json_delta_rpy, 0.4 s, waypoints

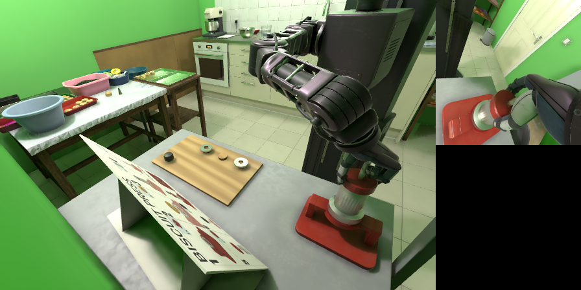R 402 204 1016, 0 0 -100, -80 60 0, 54, tips 13 7 105, 20 73 105, 5 74 105, -8 34 53, -17 33 48. Base. Camera 789 268 1327, -47 -66 -58, -78 62 -7

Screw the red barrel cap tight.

{"arm": {"position": {"x": 0.7, "y": 0.4, "z": -0.2}, "rotation": {"roll": -0.1, "pitch": 0.1, "yaw": -26.4}, "grip": 0.49, "thumb": {"thumb_x": 0.9, "thumb_y": 14.0, "thumb_z": -1.1}, "index": {"index_x": -0.8, "index_y": -6.9, "index_z": 0.0}, "middle": {"middle_x": 0.0, "middle_y": -9.0, "middle_z": -1.0}, "ring": {"ring_x": -1.0, "ring_y": 0.0, "ring_z": -2.7}, "little": {"little_x": 0.1, "little_y": 0.0, "little_z": -2.6}}, "base": {"forward": 0.0, "left": -0.1, "turn_left": 0.0}}
